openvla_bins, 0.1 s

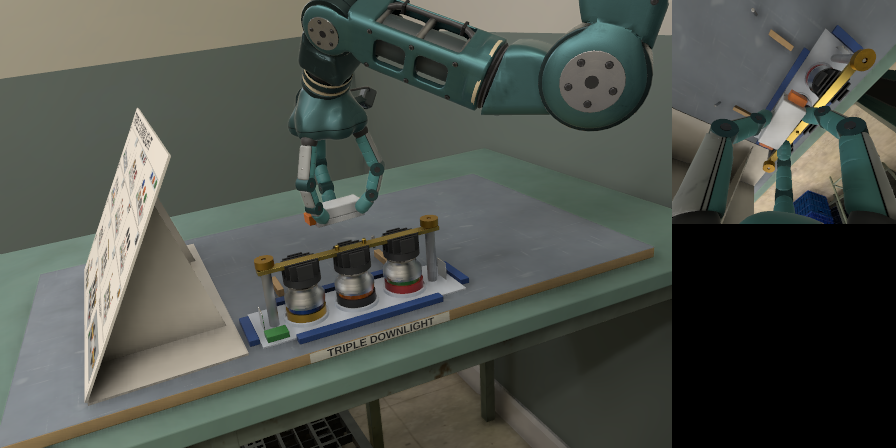R 1 -28 772, 11 92 37, 39 30 -87, 42, tips 0 -24 155, 27 16 154, -27 16 155. Base. Camera 1219, -11 -93 -36

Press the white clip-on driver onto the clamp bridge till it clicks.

131 131 121 128 131 129 46 128 119 132 132 130 129 124 130 129 128 128 128
